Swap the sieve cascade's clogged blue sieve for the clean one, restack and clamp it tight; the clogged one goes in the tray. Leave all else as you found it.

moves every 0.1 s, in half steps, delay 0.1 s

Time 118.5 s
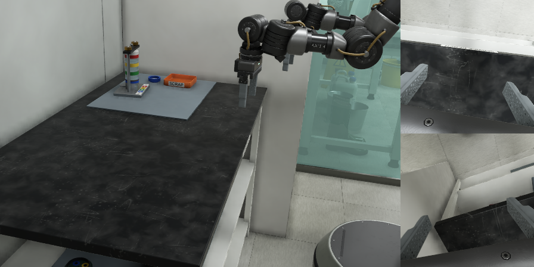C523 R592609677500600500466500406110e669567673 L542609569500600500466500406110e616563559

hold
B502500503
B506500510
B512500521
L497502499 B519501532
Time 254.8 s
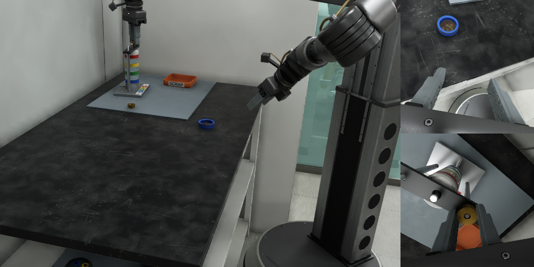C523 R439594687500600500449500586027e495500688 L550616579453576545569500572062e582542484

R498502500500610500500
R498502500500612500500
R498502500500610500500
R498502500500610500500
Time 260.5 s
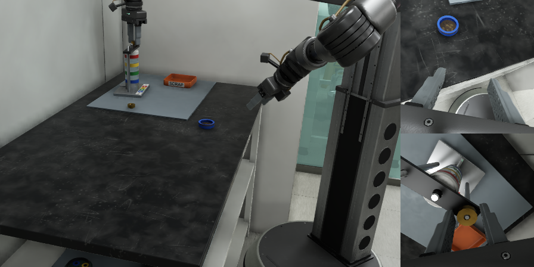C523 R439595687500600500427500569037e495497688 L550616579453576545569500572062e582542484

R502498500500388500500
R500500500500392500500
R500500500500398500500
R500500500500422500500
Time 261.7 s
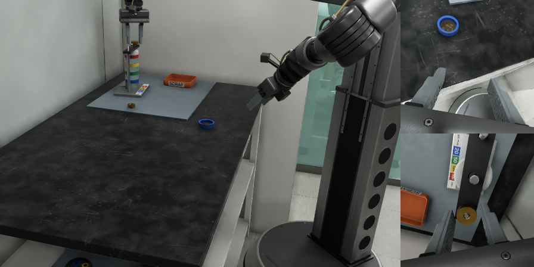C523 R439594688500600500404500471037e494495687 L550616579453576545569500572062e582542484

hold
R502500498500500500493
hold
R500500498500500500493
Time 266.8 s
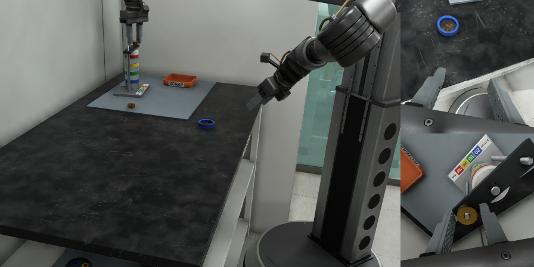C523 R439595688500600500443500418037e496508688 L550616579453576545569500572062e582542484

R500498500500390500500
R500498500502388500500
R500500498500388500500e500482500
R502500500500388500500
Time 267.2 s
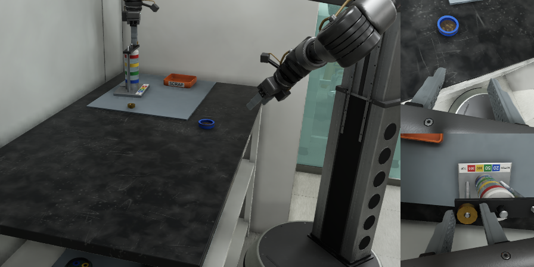C523 R439595687500600500529500404037e496505688 L550616579453576545569500572062e582543484

R502498500500388500500
R500500500500388500500
R500500500500388500500
R500500500500388500500
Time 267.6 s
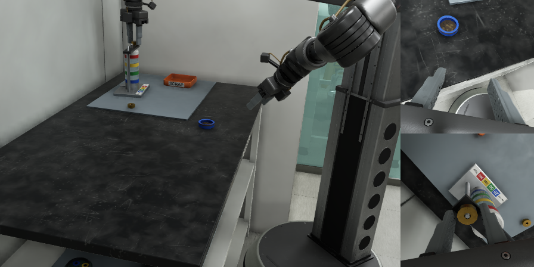C523 R439595687500600500585500447037e495503688 L550616579453576545569500572062e582543484

R500498500500388500500
R500498500500388500500
R500498500500388500500
R500500500500388500500e500482498
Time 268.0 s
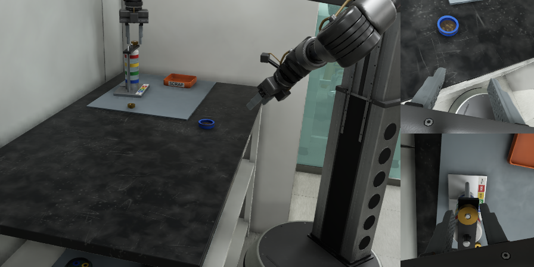C523 R439595687500600500597500525037e495501688 L550616579453576545569500572062e582542484

R500500498500388500500
R500500500500388500500
R502500500500390500500
R500498500500388500500e502498502
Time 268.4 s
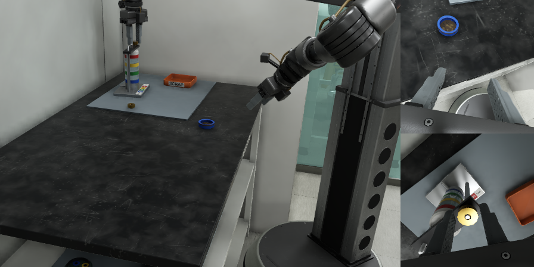C523 R439595687500600500548500587037e495498687 L550616579453576545569500572062e582543484

R500498500500388500500
R500500500500390500500
R500500498498388500500e502500500
R502500500500388500500
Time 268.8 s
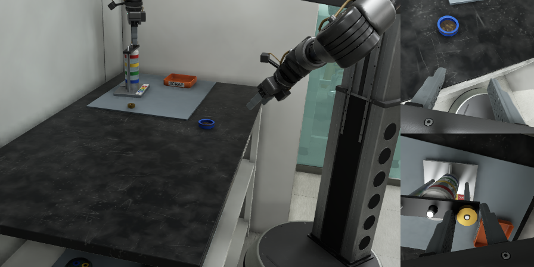C523 R439595687500600500469500595037e495496688 L549616579453576545569500572062e581543484

R502500502500390500500e502504502
R500500500500388500500
R500500500500388500500e500500500
R500498498500390500500
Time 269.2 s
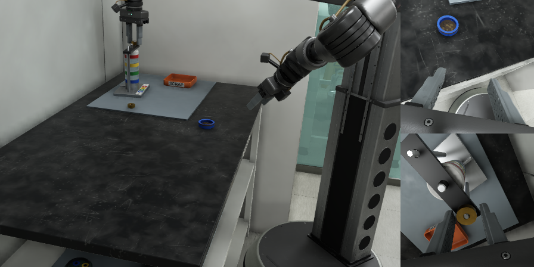C523 R439595688500600500410500544037e495497688 L550616579453576545569500572062e582542484

R502498500500394500500
R502498500500408500500
R500500500500442500500
hold
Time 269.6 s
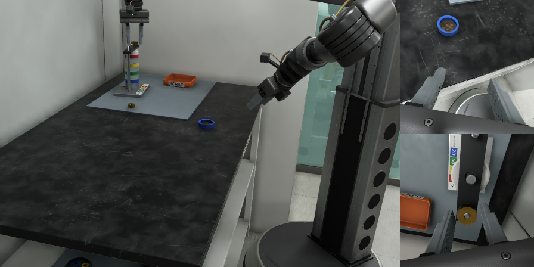C523 R439595687500600500403500475037e495495688 L550616579453576545569500572062e582542484

R500500500
hold
hold
R502500500500500500493
hold
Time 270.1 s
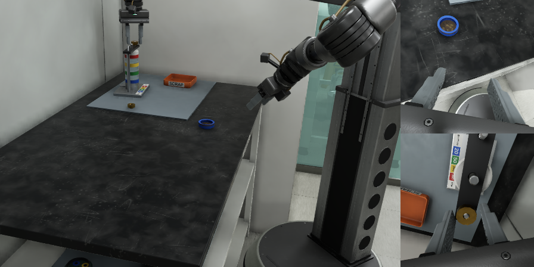C523 R439595687500600500404500471037e494495687 L550616579453576545569500572062e582542484

hold
R500498500500500500493
hold
hold
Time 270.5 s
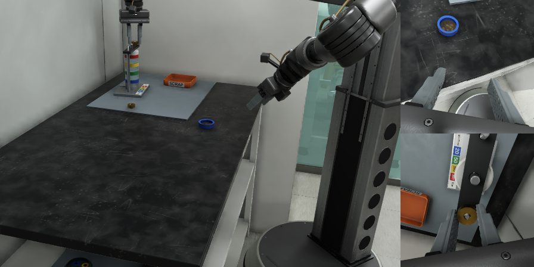C523 R439595687500600500404500471027e494495687 L550616579453576545569500572062e582542484

R500498500500514500500
R500498500500538500493
R500498500500566500504
R500498500500590500500
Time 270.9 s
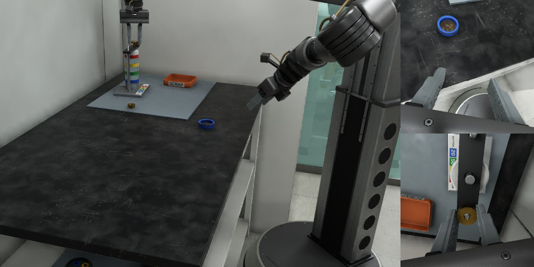C523 R439595687500600500400500496027e495496688 L550616579453576545569500572062e582542484

R500498500500606500500
R500498500500610500500
R500498500500612500500
R498498500500614500500
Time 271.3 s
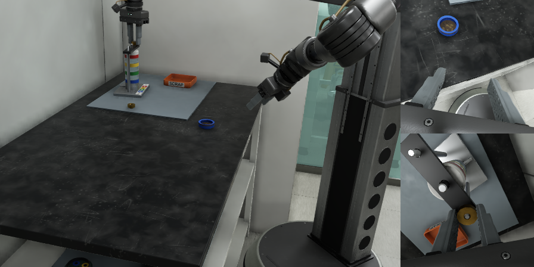C523 R439595687500600500427500568027e495499688 L550616579453576545569500572062e582542484

R498498500500612500500
R498498500500612500500
R500498500500612500500
R500498500500612500500
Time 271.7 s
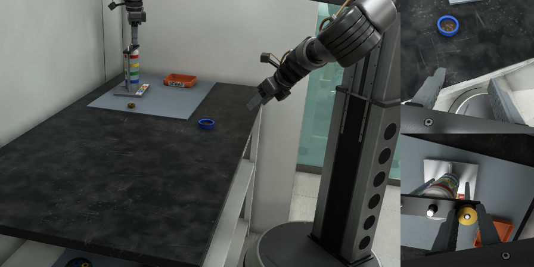C523 R439595687500600500499500600027e495502688 L550616579453576545569500572062e582542484

R498498500500612500500
R498498500500612500500
R500498500500612500500
R498498500500612500500
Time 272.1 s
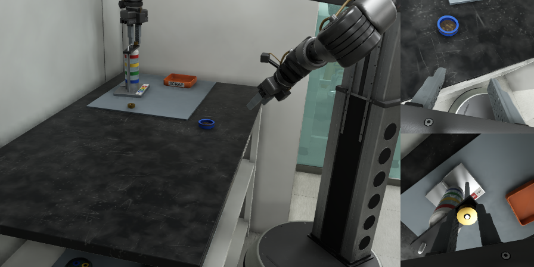C523 R439595687500600500565500576027e496504688 L550616579453576545569500572062e582542484

R498498500500612500500
R500498500502610500500
R500498500502612500500
R500498500500612500500e500504500
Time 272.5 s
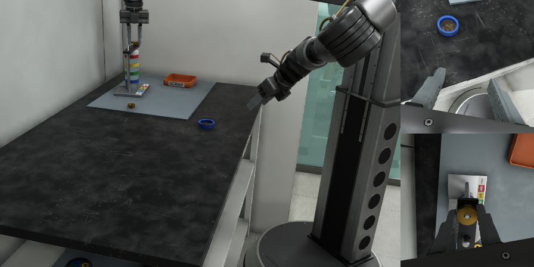C523 R439595687500600500600500505027e496507688 L550616579453576545569500572062e582542484

R500498500500612500500
R500498500500610500500e496498499
R500498500500610500500
R500498500500612500500e496496499
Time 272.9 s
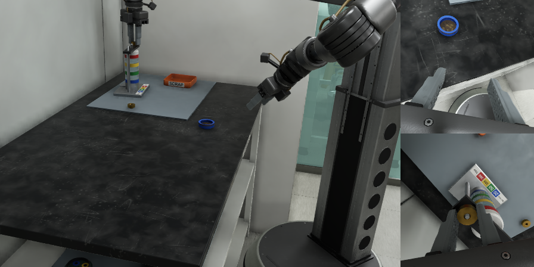C523 R439595687500600500565500424027e496508688 L550616579453576545569500572062e582542484

R500498500500614500500
R500498500500612500500e496498499
R500498500500612500500
R500498500500612500500e496496499
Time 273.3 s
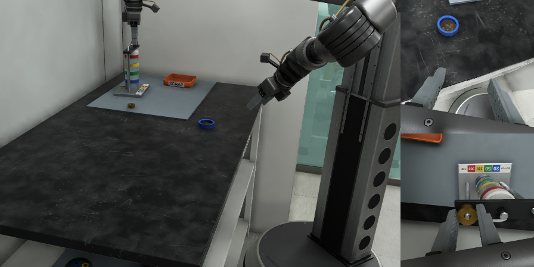C523 R439595687500600500499500400027e496507688 L550616579453576545569500572062e582542484

R500498500500610500500
R500498500500602500500
R500498500500576500500
R500498500500538500500
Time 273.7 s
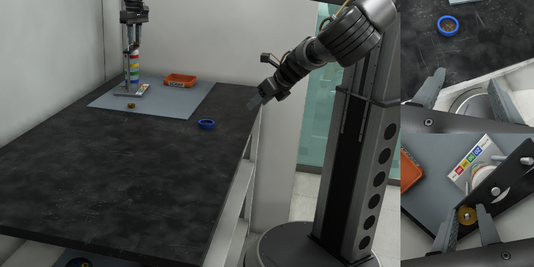C523 R439595687500600500431500427027e496508688 L549616579453576545569500572062e582542484

hold
hold
R500498500500500500510
hold
hold
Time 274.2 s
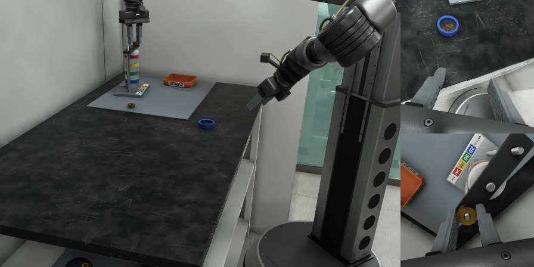C523 R439595687500600500424500435031e496508688 L550616579453576545569500572062e582542484

hold
R500500500500496500500
R500500500500474500500
R500500498500448500500
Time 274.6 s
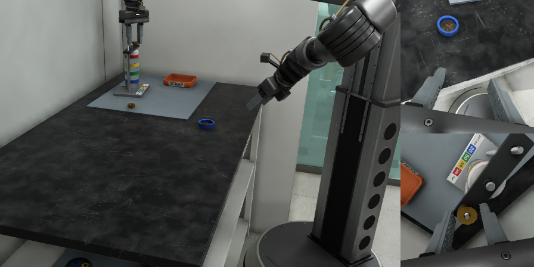C523 R439595688500600500425500434037e496508688 L550616579453576545569500572062e582542484

R502500500500420500500
R502500500500402500500
R500498500500392500500
R500498498500388500500e496482501
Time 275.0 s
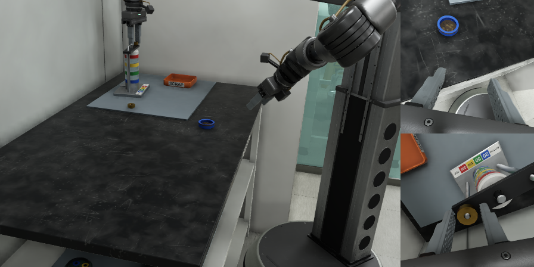C523 R439595688500600500478500403037e496507688 L550616579453576545569500572062e582542484

R500500500500388500500
R502500500500390500500
R502500500500388500500
R500498500500388500500
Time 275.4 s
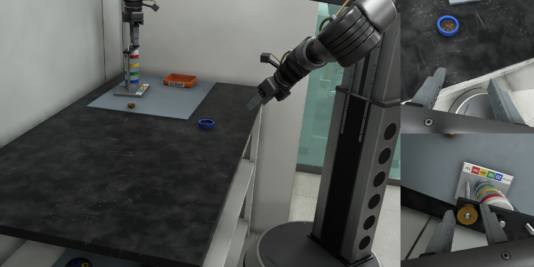C523 R439595687500600500556500417037e496504688 L550616579453576545569500572062e582542484

R500498500500390500500
R500500498500390500500
R500500500500388500500
R500498500500390500500
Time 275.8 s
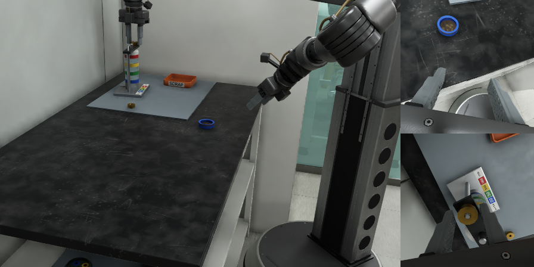C523 R439595687500600500599500483037e495502688 L550616579453576545569500572062e582542484

R500500500500390502500e499482504
R502500500500388502500
R502498500500388500500
R500498500500390500500
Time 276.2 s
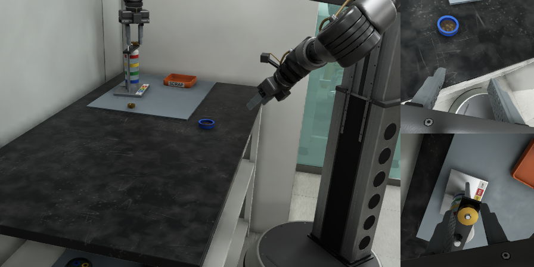C523 R439595687500600500580500560037e495499688 L550616579453576545569500572062e582542484

R500500500500390500500
R500500500500388500500
R500498500500390500500e502500500
R500500500500390500500
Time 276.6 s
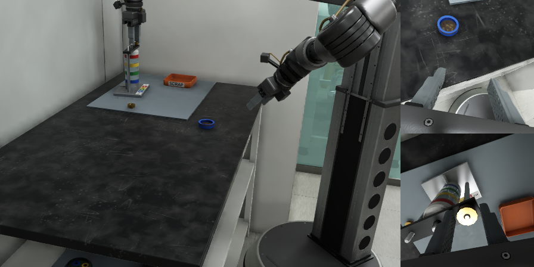C523 R439595687500600500512500599037e495497688 L550616579453576545569500572062e582542484

R500500500500390500500e502504500
R500498498500388500500
R502500500500388500500e502500502
R500500500500390500500
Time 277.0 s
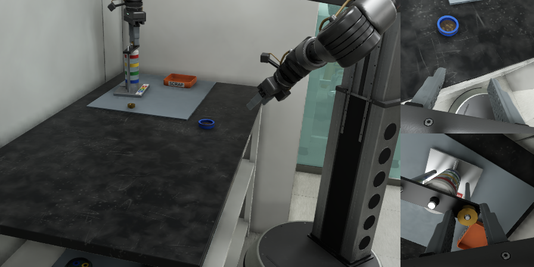C523 R439595687500600500445500583037e495497687 L550616579453576545569500572062e582543484

R500500500500396500500e502502500
R500498500500408500500
R502500502500444500500
R500500500500478500500
